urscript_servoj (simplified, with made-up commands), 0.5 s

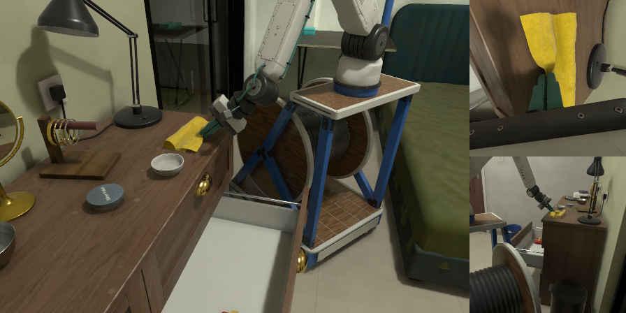R joints 80 40 110 -94 38 48, 211 -702 459, -54 -53 -65, -46 -46 76, 2. Camera 1008 -1122 912, -71 47 -52, 56 83 0
servoj([1.4001, 0.7044, 1.9112, -1.6458, 0.6704, 0.8426])
rq_move(250)

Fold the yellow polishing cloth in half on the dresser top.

servoj([1.3935, 0.7097, 1.9032, -1.6488, 0.7029, 0.8670])
rq_move(254)
